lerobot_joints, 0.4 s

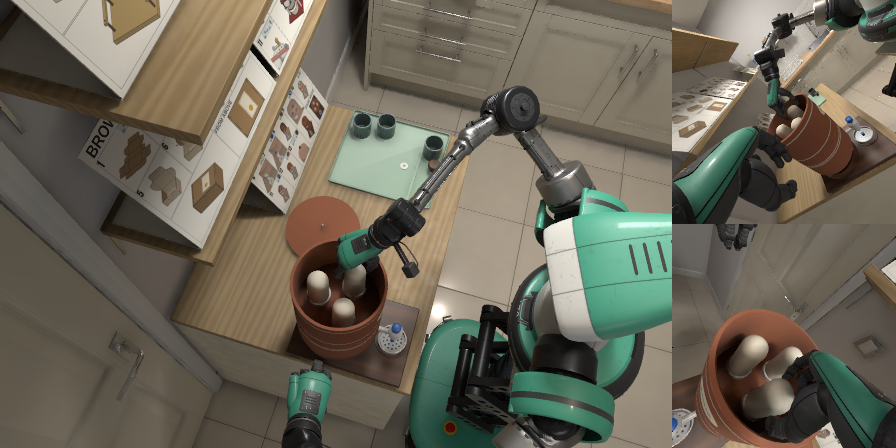R joints 130 29 -110 104 95 -55 45, 482 16 321, 0 -2 -100, 85 53 -1, 36, tips 16 11 124, 16 81 126, 6 44 67, -10 41 58, -22 41 53. L joints 70 56 -25 81 114 -100 -60, 485 298 389, 19 -25 -95, -4 97 -26, 24, tips 15 -27 124, 23 -67 125, 6 -66 125, -10 -40 66, -22 -40 59. Torso joints 313. Base. Camera 382 484 1556, 13 -42 -90, -96 -29 0
{"right_j1.pos": 129.7, "right_j2.pos": 29.1, "right_j3.pos": -110.1, "right_j4.pos": 103.7, "right_j5.pos": 94.7, "right_j6.pos": -54.7, "right_j7.pos": 44.7, "right_grip.pos": 37, "right_thumb_x.pos": 15.6, "right_thumb_y.pos": 11.5, "right_thumb_z.pos": 124.4, "right_index_x.pos": 15.8, "right_index_y.pos": 80.9, "right_index_z.pos": 125.6, "right_middle_x.pos": 6.2, "right_middle_y.pos": 43.8, "right_middle_z.pos": 66.8, "right_ring_x.pos": -10.1, "right_ring_y.pos": 41.3, "right_ring_z.pos": 58.4, "right_little_x.pos": -22.2, "right_little_y.pos": 40.6, "right_little_z.pos": 53.2, "left_j1.pos": 69.8, "left_j2.pos": 56.0, "left_j3.pos": -25.4, "left_j4.pos": 80.6, "left_j5.pos": 113.9, "left_j6.pos": -100.1, "left_j7.pos": -59.7, "left_grip.pos": 25, "left_thumb_x.pos": 14.8, "left_thumb_y.pos": -27.3, "left_thumb_z.pos": 124.0, "left_index_x.pos": 23.4, "left_index_y.pos": -66.7, "left_index_z.pos": 125.2, "left_middle_x.pos": 6.2, "left_middle_y.pos": -66.1, "left_middle_z.pos": 125.4, "left_ring_x.pos": -10.1, "left_ring_y.pos": -40.1, "left_ring_z.pos": 65.9, "left_little_x.pos": -21.7, "left_little_y.pos": -39.6, "left_little_z.pos": 59.0, "t1.pos": 312.9, "forward.pos": 0.0, "left.pos": 0.0, "turn_left.pos": 0.0}

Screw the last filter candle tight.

{"right_j1.pos": 107.9, "right_j2.pos": 31.2, "right_j3.pos": -89.1, "right_j4.pos": 88.4, "right_j5.pos": 116.8, "right_j6.pos": -64.9, "right_j7.pos": -24.5, "right_grip.pos": 38, "right_thumb_x.pos": 15.3, "right_thumb_y.pos": 10.8, "right_thumb_z.pos": 124.4, "right_index_x.pos": 14.8, "right_index_y.pos": 81.9, "right_index_z.pos": 125.6, "right_middle_x.pos": 6.2, "right_middle_y.pos": 43.8, "right_middle_z.pos": 72.8, "right_ring_x.pos": -10.1, "right_ring_y.pos": 40.4, "right_ring_z.pos": 64.0, "right_little_x.pos": -22.0, "right_little_y.pos": 40.4, "right_little_z.pos": 57.3, "left_j1.pos": 70.0, "left_j2.pos": 56.0, "left_j3.pos": -25.4, "left_j4.pos": 80.7, "left_j5.pos": 113.9, "left_j6.pos": -100.2, "left_j7.pos": -59.5, "left_grip.pos": 25, "left_thumb_x.pos": 15.0, "left_thumb_y.pos": -28.0, "left_thumb_z.pos": 124.0, "left_index_x.pos": 23.4, "left_index_y.pos": -66.6, "left_index_z.pos": 125.2, "left_middle_x.pos": 6.1, "left_middle_y.pos": -66.1, "left_middle_z.pos": 125.4, "left_ring_x.pos": -10.2, "left_ring_y.pos": -40.2, "left_ring_z.pos": 66.0, "left_little_x.pos": -21.0, "left_little_y.pos": -39.7, "left_little_z.pos": 58.5, "t1.pos": 311.9, "forward.pos": 0.0, "left.pos": 0.0, "turn_left.pos": 0.0}
